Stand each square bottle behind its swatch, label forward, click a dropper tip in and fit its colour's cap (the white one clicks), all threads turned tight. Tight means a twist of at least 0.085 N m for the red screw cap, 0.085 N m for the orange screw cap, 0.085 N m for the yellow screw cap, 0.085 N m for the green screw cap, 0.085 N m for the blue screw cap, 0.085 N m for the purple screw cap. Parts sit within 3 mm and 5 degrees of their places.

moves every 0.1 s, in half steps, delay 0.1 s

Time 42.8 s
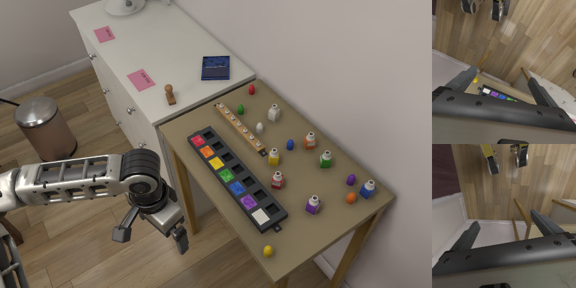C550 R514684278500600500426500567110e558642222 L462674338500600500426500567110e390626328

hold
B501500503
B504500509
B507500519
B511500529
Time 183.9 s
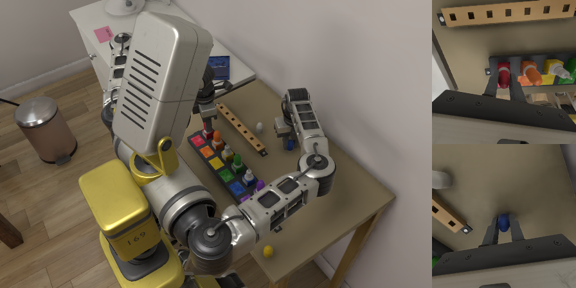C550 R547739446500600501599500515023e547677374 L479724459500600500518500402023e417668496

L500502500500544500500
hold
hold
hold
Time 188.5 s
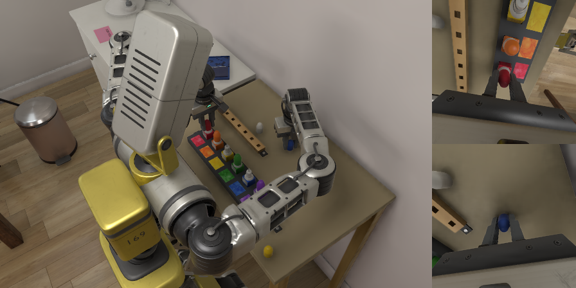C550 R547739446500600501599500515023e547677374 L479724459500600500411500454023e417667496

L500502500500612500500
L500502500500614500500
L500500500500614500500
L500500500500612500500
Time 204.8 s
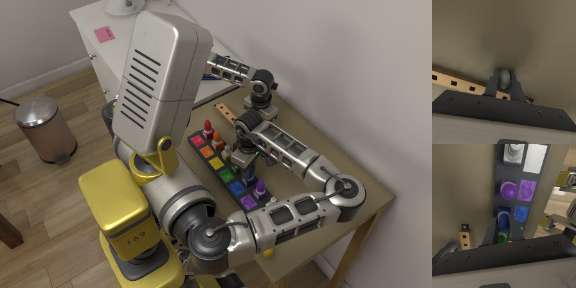C550 R511725409500600500440500420023e557673355 L523739466500600500566500425023e456672490

R501502502500490500500
hold
hold
R500498500 L500500500
R500488500 L500488493
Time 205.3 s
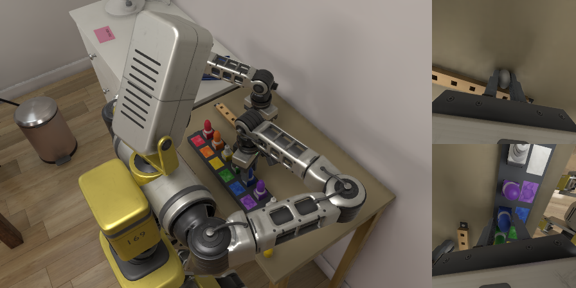C550 R511725409500600500445500417037e557673355 L523739466500600500566500425023e456672490

R501476497 L502470480
R511454487 L504438453
R525436471 L504414425
R545440447 L505404396
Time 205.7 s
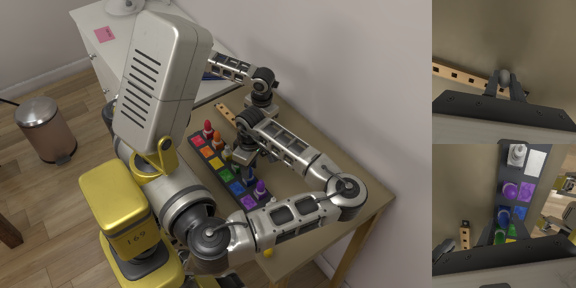C550 R512720408500600500445500417037e558670353 L524732462500600500566500425023e458669489

R565456426 L506408379e551450464
R579478410 L507430369e563450450
R585492402 L507456365
R589500399e491508354 L507480365
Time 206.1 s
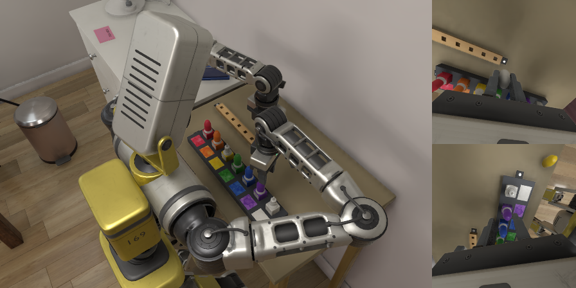C550 R524710394500600500445500417037e561667333 L525714437500600500566500425023e468659481

R589500399 L506494368
R589500399 L506500368
R587502401 L508500371e561490416
R579504410 L507502384e551490418
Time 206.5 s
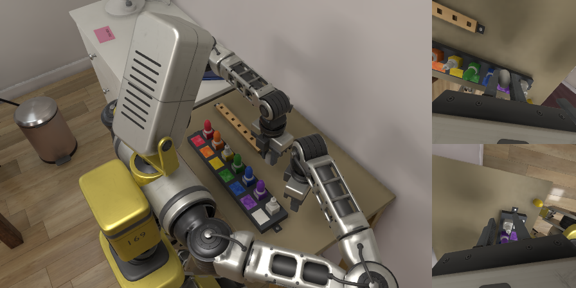C550 R543709372500600500445500416037e556670302 L526711408500600500566501425023e483656466

R566504423 L505504404e540496427
R544504450 L504508432e526502449
R526504473 L503512458
R510502489 L501514483
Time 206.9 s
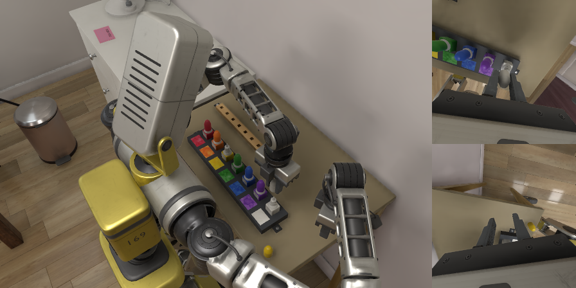C550 R557710355500600500445500417037e547671285 L527712386500600500566501425023e492655450

L500512496
R500500500 L500508500
L500506500
hold
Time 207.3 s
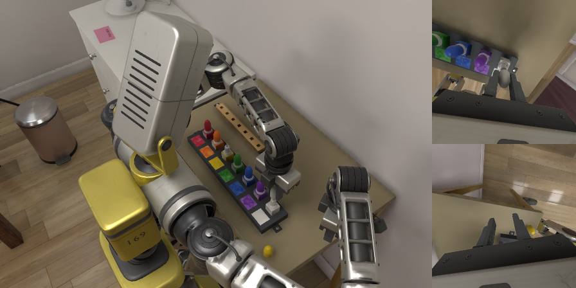C550 R558711354500600500445500417037e546671284 L527714384500600500566500425023e493656448

hold
hold
L498510501
L499522503
